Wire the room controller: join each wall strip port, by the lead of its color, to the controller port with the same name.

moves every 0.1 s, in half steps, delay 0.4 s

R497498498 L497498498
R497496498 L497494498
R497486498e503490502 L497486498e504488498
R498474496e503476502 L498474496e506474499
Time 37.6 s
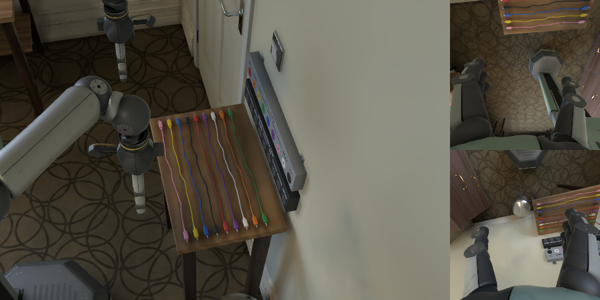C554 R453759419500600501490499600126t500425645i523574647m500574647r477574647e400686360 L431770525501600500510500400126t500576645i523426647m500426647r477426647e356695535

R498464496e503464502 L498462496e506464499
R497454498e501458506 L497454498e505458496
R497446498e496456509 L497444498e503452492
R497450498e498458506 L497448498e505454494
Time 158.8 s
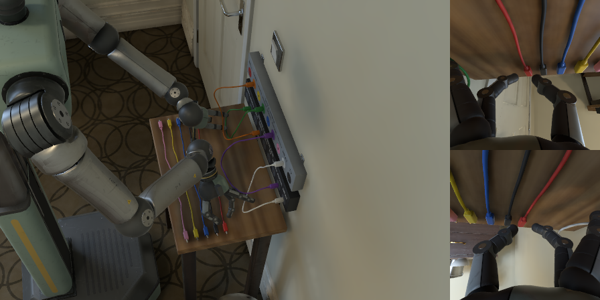C554 R504876458532582453583500556023t500479645i523601630m500519646r477602629e446794413 L481876555506582557400500509022t500521645i523397629m500481646r477398629e407794566

hold
hold
hold
R506506493500502500500 L500506508
R514512487 L502512515500502500500
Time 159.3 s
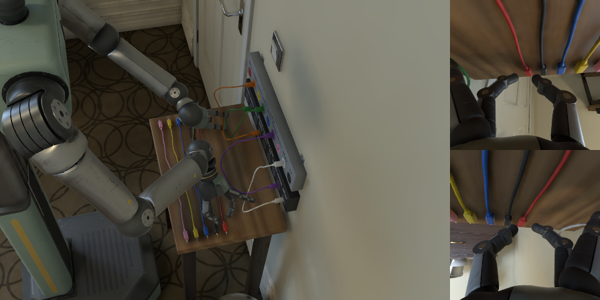C554 R504876458532582453583500556023t500479645i523603629m500519646r477602629e446794413 L481876555506582557400500509022t500521645i523397629m500481646r477398629e407794566

R511514488 L502514515
R506512491 L500512508
R503510495 L501510504
R504508499 L503508503
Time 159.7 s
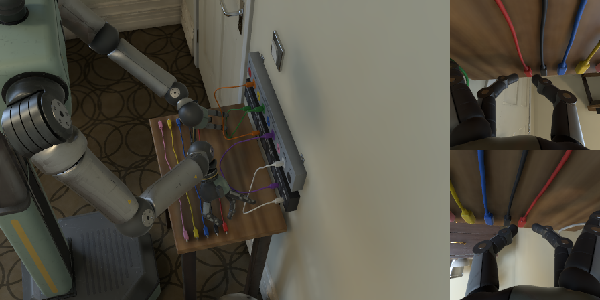C554 R505877456531582452583500555023t500479645i523602630m500519646r477602629e446794413 L481877556506582557400500509022t500521645i523397629m500481646r477398629e407794566

R504506501 L503506503
hold
R498498500
Rt500501500m500499500 Lt500498500m500501500
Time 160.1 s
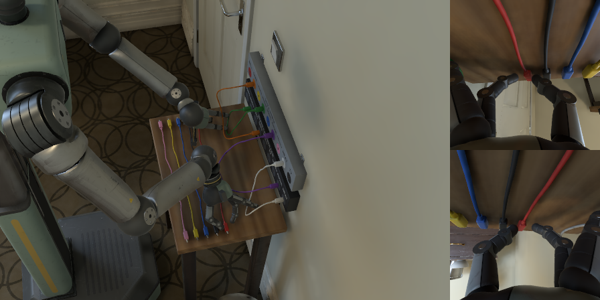C554 R507880455531582452583500555023t500479645i523602630m500519646r477602629e447793413 L482880558506582557401500510022t500521645i523397629m500481646r477398629e408793567

Rt500504500m500495500 Lt500495500m500504500
hold
Rt500504500m500495500 Lt500494500m500504500
Rt500504500m500495500 Lt500494500m500504500
Rt500504500m500495500 Lt500494499m500504500
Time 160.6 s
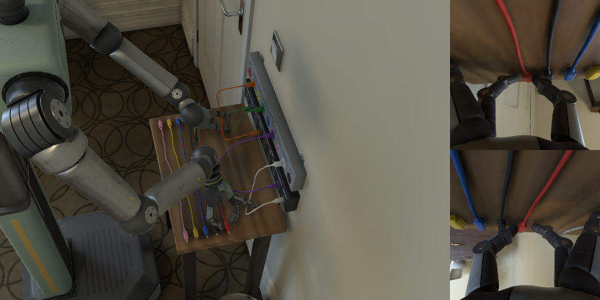C554 R508881455531582452583500555022t500479645i523602630m500519646r477602629e447793414 L482880558506582557401500510021t500521645i523397629m500481646r477397629e409793566

Rt500504500m500495500 L498500500t500494499m500505500
Rt500506498i500499500m500490496 Lt500487494i500503502m500518492r500502502
Rt500519491i500497502m500471484r500497502 Lt500475487i500506505m500536478r500504504
Rt500531482i500495504m500457468r500494505 Lt500466479i500506505m500547464r500506505
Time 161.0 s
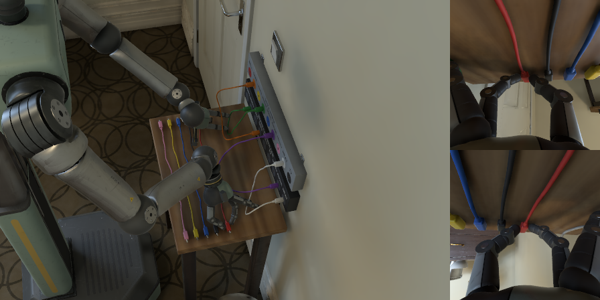C554 R508881455531582452583500555012t500483645i523602630m500513647r477602629e447793414 L482880558506582557401500510012t500516645i523397629m500486647r477397629e409793566

Rt500531482i500494505m500457468r500494505 Lt500471484i500506505m500540473r500506505
Rt500525487i500494505m500464476r500494505 Lt500473485i500506505m500538475r500506505
Rt500521490i500494504m500468481r500494505 Lt500471482i500506505m500542470r500506505
Rt500524487m500464476r500493505 Lt500468480i500506505m500545466r500507505
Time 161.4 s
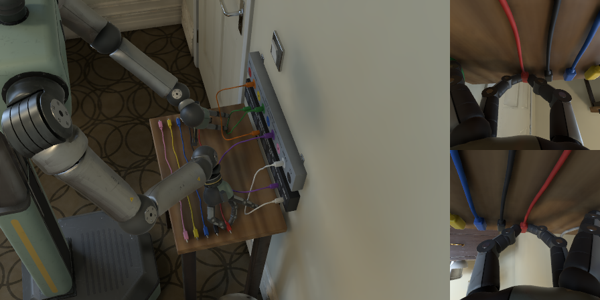C554 R508881455531582452583500555008t500485645i523599632m500510646r477602630e447793414 L482880558506582557401500510007t500513645i523399631m500488646r477398630e409793566

Rt500527485m500460472r500493505 Li500506505r500507505
Rt500530482i500494504m500457467r500496503 Lr500506504
Rt500531481i500493504m500455465r500497502 Li500508506r500505503
Rr500499500 Li500509506
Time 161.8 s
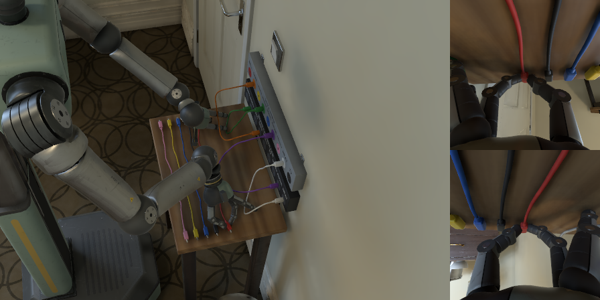C554 R508880455532582453583500555006t500486644i523593637m500510646r477594637e447793414 L482880558507582557401501510006t500512644i523401633m500488646r477406636e409793567

R497498497t500531481i500493504 L498496501
R496482499i500493504r500499500 L496480499i500506505r500503501
R494462499i500493504r500495502 L492462498i500507504
R492438500498494500500t500529483i500493504m500458468r500494503 L493440496500506502500t500470482i500507504m500543469r500504502
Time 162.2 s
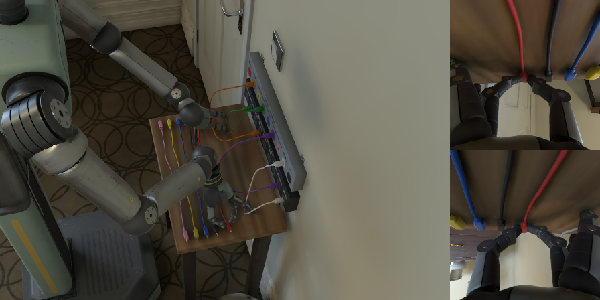C554 R508880455532582453583499555006t500486644i523591638m500510646r477588641e447793414 L482880558507582557401501510006t500512644i523403634m500488646r477414641e409793567

R489420501500488500500t500524487i500493504m500464476r500493504 L489422493500512500500t500475486i500507504m500537477r500506503
R485406502502480499500t500519492i500493503m500471484r500493503 L486408488500520498500t500481490i500507504m500530484r500507503
R481398501503476497500t500519491i500496502m500470483 L485400488499526498500t500480490i500507504m500531483r500504502
R475398502505472495500t500523488m500466478 L481398487495528495500t500477487i500506503m500535478r500502501
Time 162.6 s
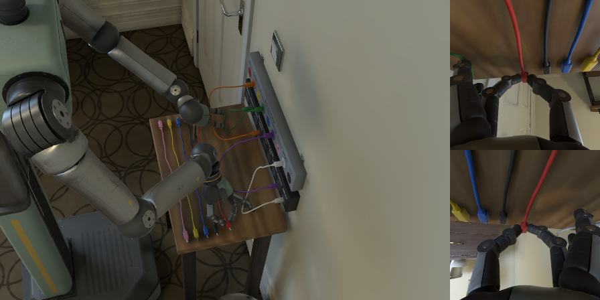C554 R507875455532582453583500556006t500486644i523584642m500510646r477584642e446793412 L482875558507582557401501511006t500512644i523411639m500488646r477417643e407793568

R467404500510468494500t500526486i500499500m500462474 L471406482494530490500t500474485m500539474
R448416495510468494500t500529483m500458469r500501500 L452418477494530490500t500471482m500543469
R430426491510470494500t500532481i500501499m500455465e449494440 L433428473496530491500t500468480i500502500m500546465r500499499e431490536
R416436489507470496500e449488440 L419436469498530493500
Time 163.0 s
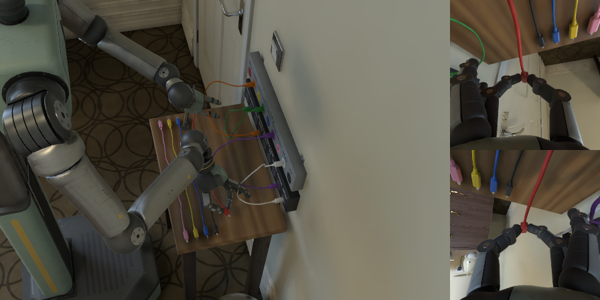C554 R504854456540583461573497569007t500486644i523577646m500510646r477577645e441794402 L479854555518583553404503527006t500512644i523419644m500488646r477423646e398793575

R409440491503470497500 L415440470501528494500
R420444506501470496500t500531481 L428444484505524495500t500469480
R439452528499468496500 L448452501507518498500
R472466555499466496500 L481464524509510496500
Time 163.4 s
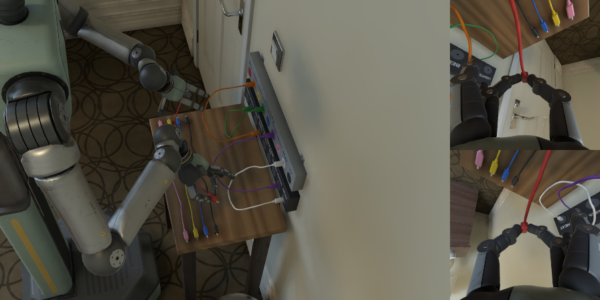C554 R492837455551583478554488583006t500486644i523577645m500510646r477577645e431793388 L468837550535582544413511548006t500511644i523423645m500488646r477423646e383792583

R499476578501466496500t500529483m500457468 L513476545510500494500t500471482m500543469
R518486591501468496500t500526486i500499501m500461473r500499500 L535484558510496494500t500476486i500502501m500537476r500503501
R526490600501468496500t500521489i500496502m500468480r500497501 L543488565508496494500t500481491i500504502m500530484r500505502
R530490601501468496500t500515493m500475487r500496501 L547488568508496492500t500485493i500503502m500524488r500503502
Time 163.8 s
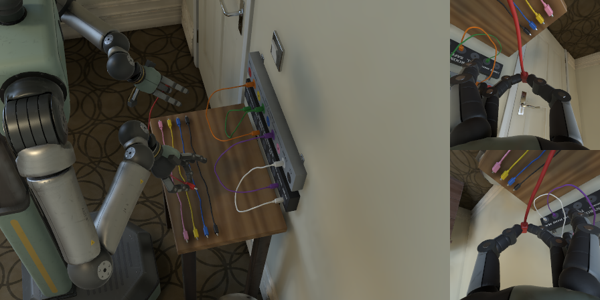C554 R476825459558581492531487594006t500487644i523577645m500510646r477577645e426789379 L454825548545579540423512563006t500511644i523423645m500488646r477422645e374785592

R530490601503466497500t500518492i500499500m500472484r500499500 L544488569508498492500i500500501r500500501
R530490601505464497500t500521489i500501499m500467480r500501500 L544488569506500493500i500498499r500498499
R529490598505466497500t500525487i500503499m500463476r500503499 L545488567502502492500
R531490597505466497500t500528485m500460472 L547486568500502492500
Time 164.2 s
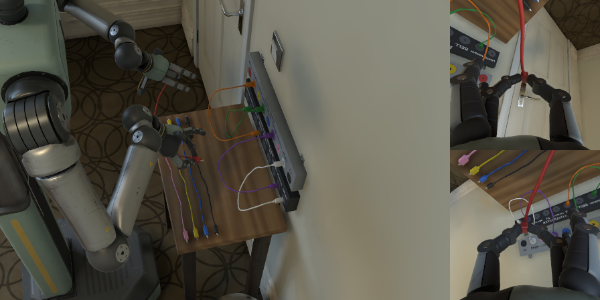C554 R481822480560580507507486599006t500486644i523576646m500510646r477576646e434793390 L463822561548574547422511562006t500512644i523425646m500488646r477425646e374780598

R532492595505466497500t500530482m500457467 L545488567500504492500
R533498589504468499500t500531481m500455465 L541490560500504494500
R535512581502474500500 L534490552497504495500t500483492i500498500m500527486r500498500
R540544562500484502500r500501500 L522496526t500484493m500524488
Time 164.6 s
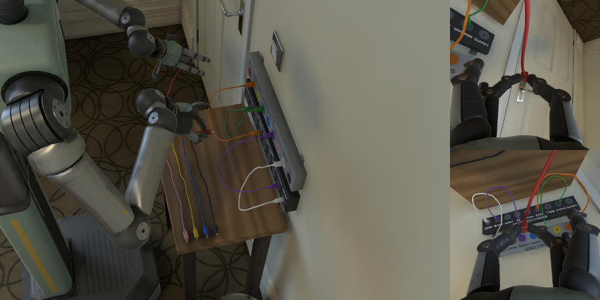C554 R488821503558578524482484597006t500486644i523577646m500510646r477576646e444793404 L473819577552570549423514562007t500512645i523424646m500487646r477424646e377772605

R548570545499494504500 L512498509498502500500
R553584534499500504500 L509504498498504500500
R554584532499502504500 L509504498
R553584534 L508502500498502500500
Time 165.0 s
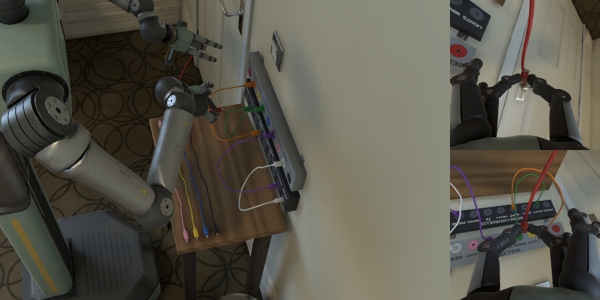C554 R496823523552577537461483591006t500487644i523577646m500510646r477577645e458785414 L482818590556568547425518564007t500512645i523422645m500488646r477422645e379762612

R551584536 L508504500
R546576530 L506502501498502500500
R538560522 L504502499
R525542515 L502500499
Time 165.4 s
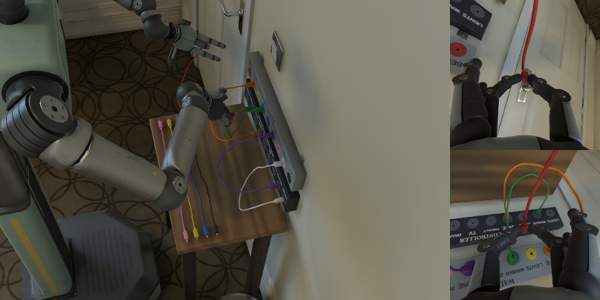C554 R508841532549579536461483591006t500487644i523577646m500510646r477578645e466779423 L485819590557569545427519565007t500512645i523422645m500488646r477422646e380760613

R513524505 L502498499
R504512499t500529483m500457468r500499500
Rt500523488i500498501m500463476r500498501
Rt500518491i500496501m500471483r500496501
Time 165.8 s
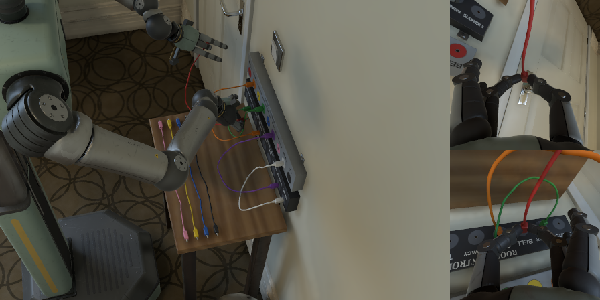C554 R517855538549579536461483591006t500487644i523577646m500510646r477578645e466778436 L486820591558569543427519566007t500512645i523422645m500488646r477422646e381760614

Rt500514494i500497501m500476488
Ri500499500r500499500
Ri500502499r500502499
L497498495
R499498496
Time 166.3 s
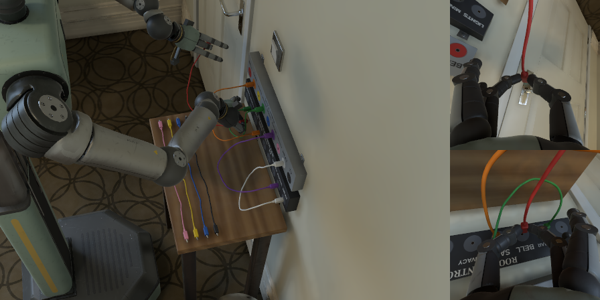C554 R519858539549579536461483591006t500487644i523577646m500511646r477577646e465778439 L487820591558569543427520566007t500512645i523422645m500488646r477422646e381760613

L499496496
Ri500502499r500502500
L499498498
hold
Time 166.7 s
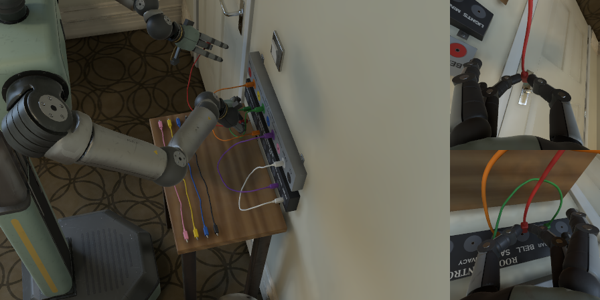C554 R519858539549579536461483591007t500487644i523575646m500511647r477575646e465778439 L487820591558569543427520566007t500512645i523422645m500488646r477422646e381760613

hold
hold
hold
hold
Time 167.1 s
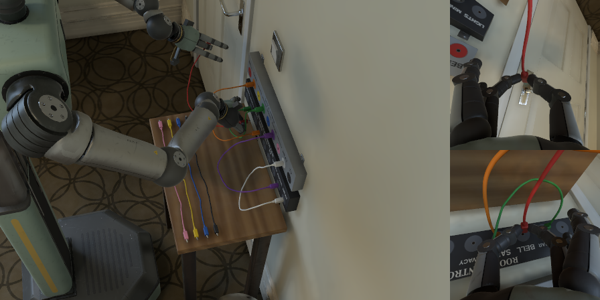C554 R519858539550579536461483591007t500487644i523577645m500511647r477578646e465778439 L487820591558569543427520566007t500512645i523422645m500488646r477422646e381760613

R506498500500504502500
R512498501500508502500
R514498502500508502500
R514496502500506502500
R514496502
R515498500
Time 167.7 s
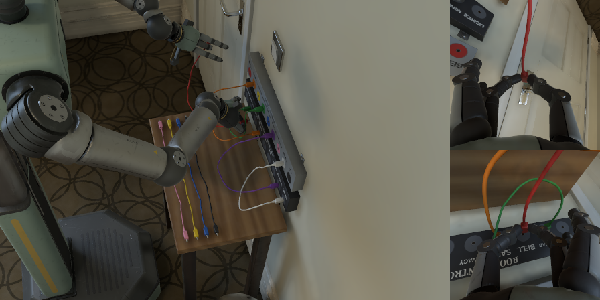C554 R520859539549579535463483591007t500487644i523577645m500511647r477578646e465778440 L487820591558569543427520566007t500512645i523422645m500488646r477422646e381760613

R514496502
R514496502
R518496502t500518492m500471483r500500499
R522498503t500521490m500466479
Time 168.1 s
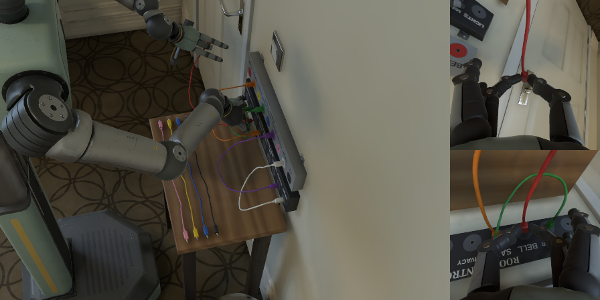C554 R523859540550580533467483593007t500487644i523577645m500511647r477578646e465777443 L487820591558569543427520566007t500512645i523422645m500488646r477422646e381760613

R524498504t500524487m500462475
R524498504t500526485m500459471
Rt500528483m500456466
Rt500529482m500454464
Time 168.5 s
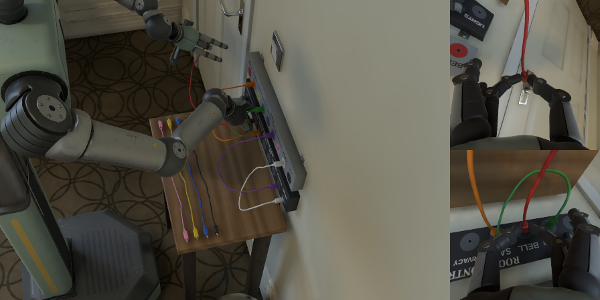C554 R525859540549581533466483593006t500487644i523577645m500511647r477577646e465776445 L486820590558569543427520566007t500512645i523422645m500488646r477422646e381760613

hold
hold
R515496500
R511496499
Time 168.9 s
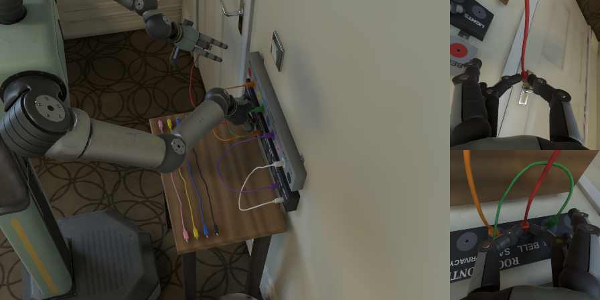C554 R526859541549581533466483593005t500488643i523577645m500511646r477577645e465775447 L486820590558569543427520566007t500512645i523422645m500488646r477422646e381760613

R507496498
R503496497
R499496498
R495496497t500528483
Rt500521489i500507497m500464476r500507497
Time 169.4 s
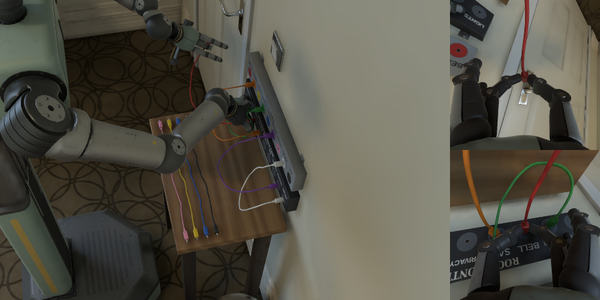C554 R526859541549581533467483593005t500488643i523577645m500511646r477578645e465776447 L487820591558569543427520566007t500512645i523422645m500488646r477422646e381760613

Rt500504498i500517491m500487493r500516491
Rt500492502i500519489m500505500r500520488
Rt500491502i500515490m500508500r500516489
Rt500491502i500510492m500508500r500511491
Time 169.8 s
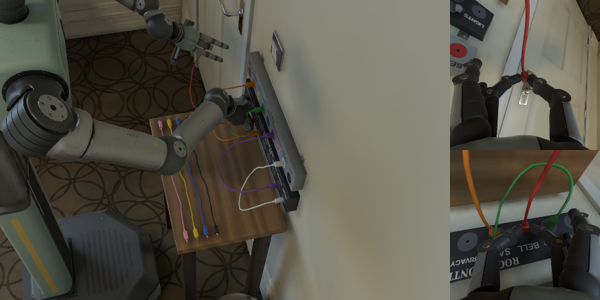C554 R526859541550580533467483593005t500488643i523577645m500511647r477578645e465776446 L487820591558569543427520566007t500512645i523422645m500488646r477422646e381760613

R497498495t500492502i500506494r500506495
Rm500502500
R497496495
R492484492m500499500
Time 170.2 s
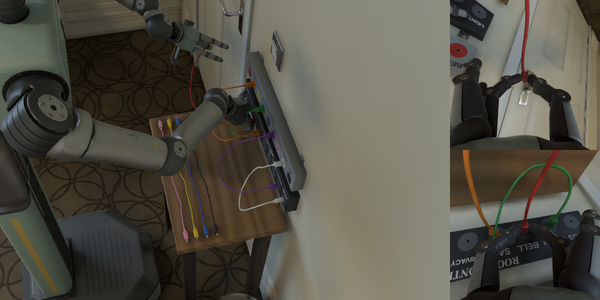C554 R526859541550580533467483593014t500483644i523596635m500515646r477596634e465776445 L487820591558569543427520566007t500512645i523422645m500488646r477422646e381760613

R483470487i500501500
R474458481t500502499i500500501
R467448475t500503499i500500501
R460434471e508502451
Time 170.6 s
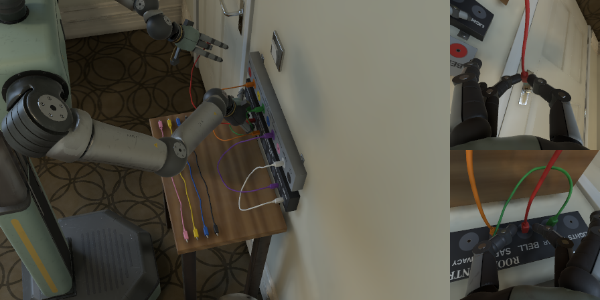C554 R525858540550580533467483593026t500476646i523602629m500520647r477602629e465776445 L487820591558569543427520566007t500512645i523422645m500488646r477422646e381760613

R453426467e505504450 L499498498500502500500
R449420466i500501499 L501496494500506502500
R447418466502500499500 L505496489500510502500
R447414464503500495500 L508496484499516504500
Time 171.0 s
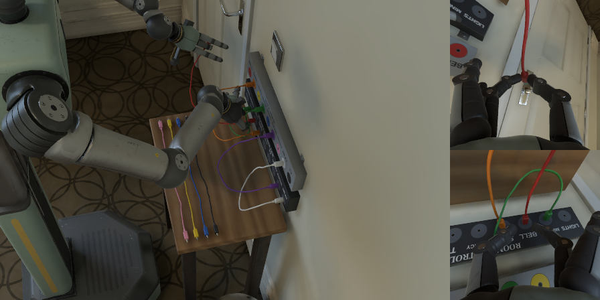C554 R521850537550580533467483593025t500477645i523603629m500519647r477602629e466778436 L487820591558569543427520566007t500512645i523422645m500488646r477422646e381760613

R450418461504500493500i500502498r500502499 L514494479499522504500
R459428448504504491500i500503497r500504496 L517492473499528504500
R471440437505508489500r500511491 L517492473499530506500
R482454425505514487500i500505495r500517487 L516488471497532505500
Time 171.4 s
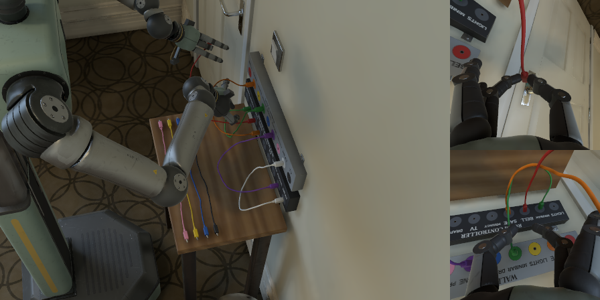C554 R510833530550580533467482593023t500478645i523601631m500519647r477601630e465780424 L488820590559570540430519569007t500512645i523422645m500488646r477422646e381760613

R491464415508518485500i500506494r500520485 L515486467497532505500t500482491i500500499m500526487r500499499
R495472414510514486500i500507493r500519483 L513484464499532504500
R505484423507512487500i500504496r500509491 L515488465499532504500t500483492m500523489r500500499
R516498453504510493500i500503497r500501500 L526496471499532506500r500501500
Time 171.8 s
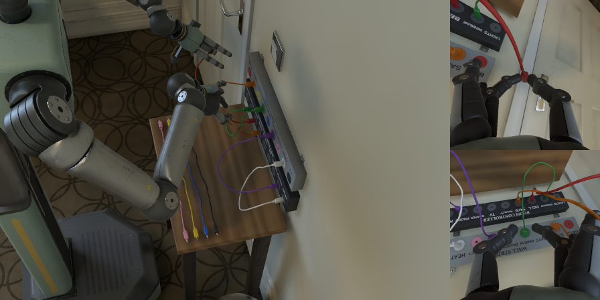C554 R505821519557577528472486595023t500478645i523599632m500519647r477587640e459785418 L493819585563573528444517581007t500512645i523422645m500488646r477422646e382758614

R518504478501506496500i500502498r500498502 L532502481498532508500
R510504494r500497503 L529504485496532507500
L521504481497530505500e528498497
L520508476499520504500e533506492
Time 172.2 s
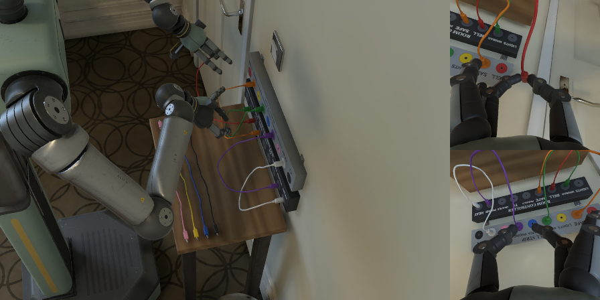C554 R504817502567571519485487598023t500478645i523601631m500519647r477605626e460782404 L495817577565575511465517592007t500512645i523422645m500488646r477422645e385757615

L528516472500512502500
R497498495 L534528473
L536536480
L528530487
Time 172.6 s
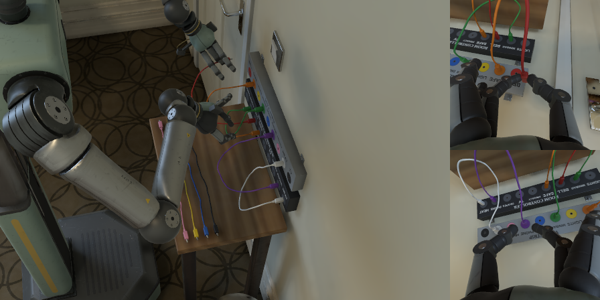C554 R508817499569570518488487598023t500478645i523600632m500519647r477601631e462779401 L502818573562579494487517598007t500512645i523422645m500487646r477422645e390757614

L517518492
hold
L497500497
hold
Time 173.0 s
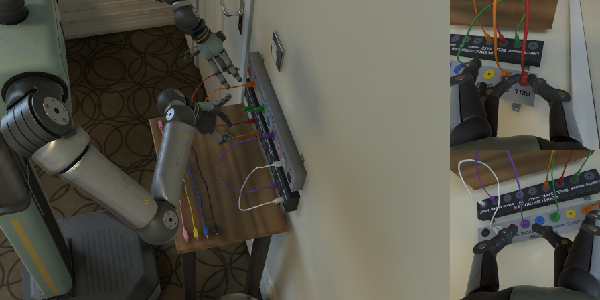C554 R507817499569570518488487598023t500478645i523600632m500519647r477600632e462779401 L509824568560579491492518598007t500512645i523422645m500487646r477422645e398762610

hold
hold
L512498501500500498500
L522496502
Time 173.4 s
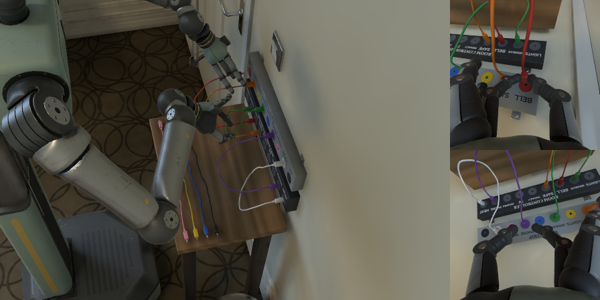C554 R507817499569570518488487598023t500478645i523600632m500519647r477600632e462779401 L512827567560579491492518598007t500512645i523422645m500487646r477422645e399763608

L522496502502498499500
L520496501
L516498500
L516498504
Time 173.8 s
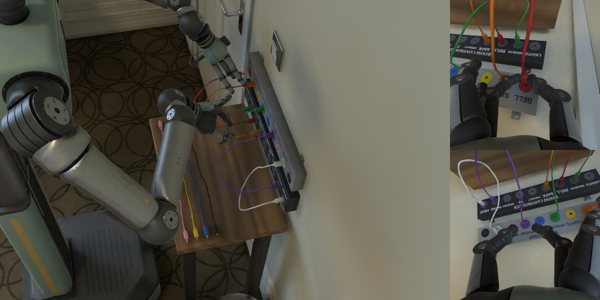C554 R507817499569570518488487598023t500478645i523600632m500519647r477600632e462779401 L513827567561579491492517598007t500512645i523422645m500487646r477422645e400764608

L519496505t500480490m500528485
L525496506t500478488m500533481
L528496505t500475486m500537477
L529496507t500473484m500542472
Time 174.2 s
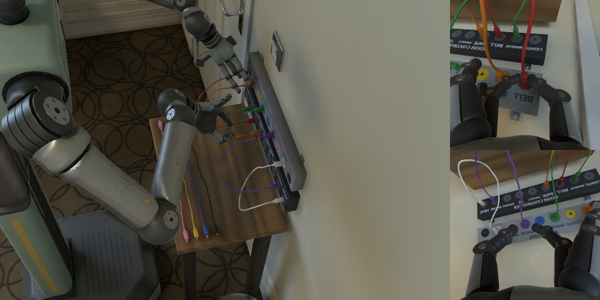C554 R507817499569570518488487598023t500478645i523600632m500519647r477600632e462779401 L517827568561579492491517598007t500512645i523422645m500487646r477422645e403764606

L522500503t500471482m500545467
L522496503t500471481m500547465
Li500500501
hold
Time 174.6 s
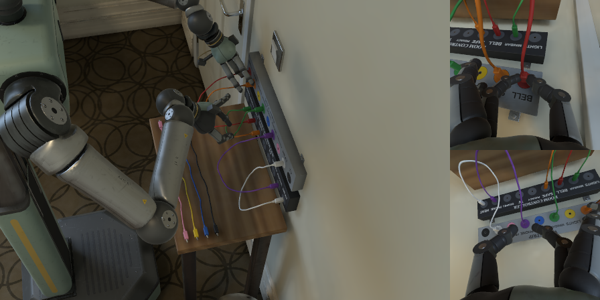C554 R506817499569570518487487598023t500478645i523600632m500519647r477600632e462779402 L519826569561579492491517598006t500511644i523422645m500487646r477422645e406764605

hold
L516494500
L511494499
L507496498
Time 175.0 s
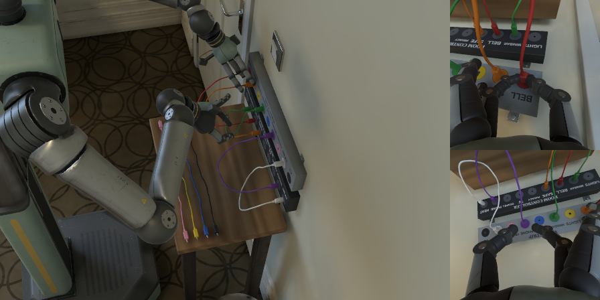C554 R506817499569570518488487598023t500478645i523600632m500519647r477600632e462779402 L520827569560579492492516598005t500509643i523421645m500486646r477422645e406764604

L501496496
L497496495
L495496495t500477487m500538476
L493496494t500492496m500515494
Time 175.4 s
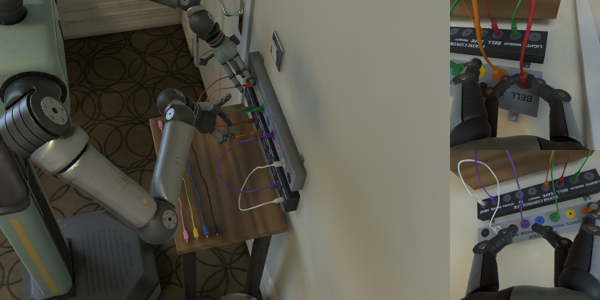C554 R507817499569570518488487598023t500478645i523600632m500519647r477600632e462779402 L519827569560579492491517598005t500510643i523422645m500487646r477422645e406764605

Lt500500499m500500501
Lt500500499m500499500
Lt500499499
Lt500499499m500499499
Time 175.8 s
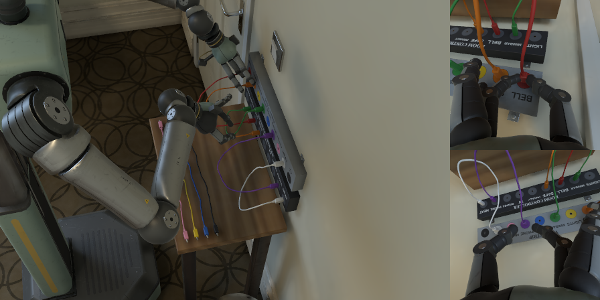C554 R507817499569570518488487598023t500478645i523600632m500519647r477600632e462779401 L519827569561579492491517598006t500510643i523422645m500487646r477422645e405764605

Lt500501499m500498499
Lt500505500i500492496m500496499r500492496
Lt500507501i500486492m500496500r500486492
Lt500507502i500486492r500486492
